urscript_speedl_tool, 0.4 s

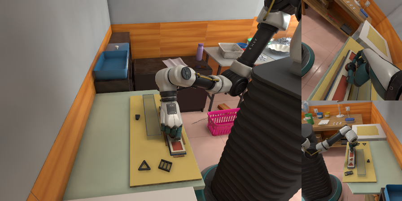R 81 488 450, 0 100 1, 11 1 -99, 13, tips 18 27 107, 18 65 107, 6 45 63, -10 43 56, -22 42 51. Base. Camera 1371, -1 58 81, 100 2 0

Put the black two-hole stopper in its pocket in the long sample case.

speedl(in_tool([0.000, 0.000, 0.017, -0.01, 0.01, 0.01]), a=5)
rq_move(255)
set_thumb([0.000, 0.000, 0.000])
set_index([0.000, 0.000, 0.000])
set_middle([0.000, 0.000, 0.000])
set_ring([0.000, 0.000, 0.000])
set_little([0.000, 0.000, 0.000])
set_base([0.000, 0.000, 0.000])
